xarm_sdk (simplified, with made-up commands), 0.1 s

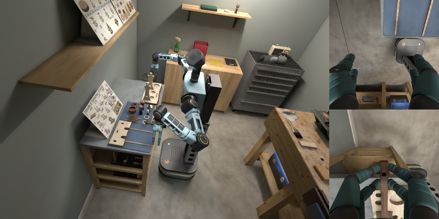R 433 -590 79, 1 5 -100, -100 1 -1, 11, tips 18 -14 130, 19 14 130, -19 14 130, -19 -14 130. L 263 419 219, 0 0 -100, 0 -100 0, 112, tips 19 66 131, 19 -66 131, -19 -66 131, -19 66 131. Base. Camera 229 1178 1155, 1 -74 -67, -99 -11 11
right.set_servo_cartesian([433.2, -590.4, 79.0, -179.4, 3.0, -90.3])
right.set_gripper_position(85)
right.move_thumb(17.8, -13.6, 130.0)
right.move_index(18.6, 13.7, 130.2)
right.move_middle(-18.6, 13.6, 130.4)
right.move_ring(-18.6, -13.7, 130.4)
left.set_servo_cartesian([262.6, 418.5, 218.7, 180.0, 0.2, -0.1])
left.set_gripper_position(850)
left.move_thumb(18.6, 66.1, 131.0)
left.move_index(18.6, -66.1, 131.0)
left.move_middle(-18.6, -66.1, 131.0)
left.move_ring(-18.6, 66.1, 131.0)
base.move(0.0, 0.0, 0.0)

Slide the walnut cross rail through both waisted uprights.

right.set_servo_cartesian([433.2, -593.6, 79.6, -179.4, 3.1, -90.2])
right.set_gripper_position(0)
right.move_thumb(17.5, 7.8, 119.7)
right.move_index(19.6, -22.9, 104.4)
right.move_middle(-17.6, -23.2, 104.5)
right.move_ring(-17.6, 22.4, 106.4)
left.set_servo_cartesian([262.7, 419.9, 218.1, 179.9, 0.2, -0.1])
base.move(0.1, 0.3, 0.0)
